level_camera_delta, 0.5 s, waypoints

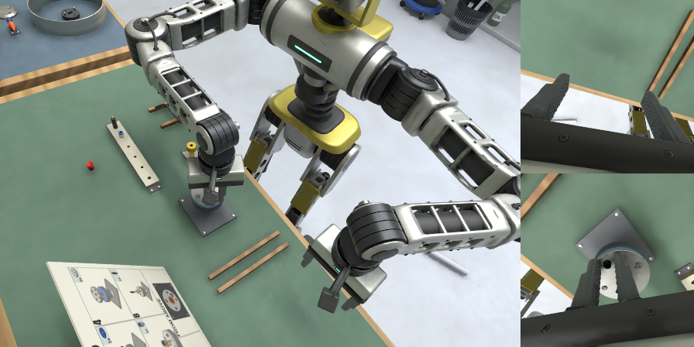R -13 655 393, 0 100 -1, -98 0 -18, 19. L 203 584 190, 0 100 0, -67 0 74, 90. Base. Camera 756, 11 81 58, 99 -14 0

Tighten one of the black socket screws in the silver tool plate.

R500500500500500500481
